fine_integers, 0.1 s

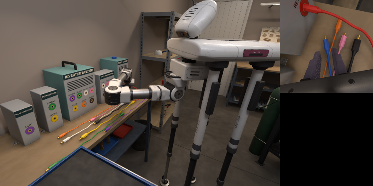R 463 -433 76, -11 -56 -82, -98 19 0, 24. Base. Camera 613 780 558, -19 -90 -39, -98 19 3
46262,-43274,7575,16752,-20197,5209,2444,0,0,0

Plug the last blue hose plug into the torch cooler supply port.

46224,-43307,7479,16696,-20243,5185,2444,16,-17,-2
